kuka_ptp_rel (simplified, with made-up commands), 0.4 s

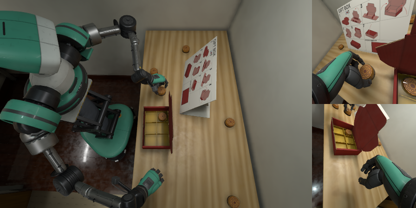R joints 44 41 -7 83 72 -94 -50, 550 -326 928, 1 0 -100, 50 86 0, 20, tips 15 29 124, 21 64 125, 4 64 125, -13 65 122, -27 67 109. L joints 84 47 -87 117 41 -99 122, 508 164 900, 14 -11 -98, -64 -77 0, 35, tips 15 -11 125, 15 -78 125, 6 -45 63, -10 -42 56, -22 -42 51. Torso joints 240. Base. Camera 597 -298 1758, -11 39 -92, 98 21 -3

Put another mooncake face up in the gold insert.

R: PTP_REL {A1 -0.09, A2 0.03, A3 0.05, A4 0.17, A5 0.02, A6 -0.01, A7 0.08}
R: GRIP(19.9)
L: PTP_REL {A1 -0.10, A2 0.73, A3 0.27, A4 0.98, A5 0.07, A6 -0.28, A7 0.05}
L: GRIP(19.8)
